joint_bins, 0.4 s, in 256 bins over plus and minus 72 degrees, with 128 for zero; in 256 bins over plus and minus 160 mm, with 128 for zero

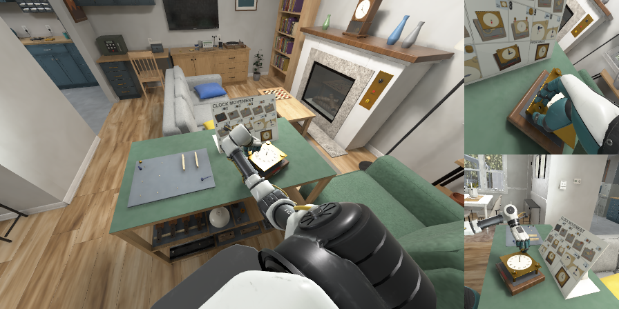R joints 23 20 82 -16 -93 70, 484 -470 99, 1 1 -100, 20 -98 0, 17, tips 14 29 124, 24 60 125, 6 61 125, -10 41 57, -22 41 52. Torso joints 444. Base. Head -35 46. Camera 58 -51 698, 57 -40 -72, -58 -81 0

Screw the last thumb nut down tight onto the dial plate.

158 122 80 121 102 194 5 128 128 128 128 128 128 128 128 128 127 129 127 128 128 128 128 128 128 128 128 128
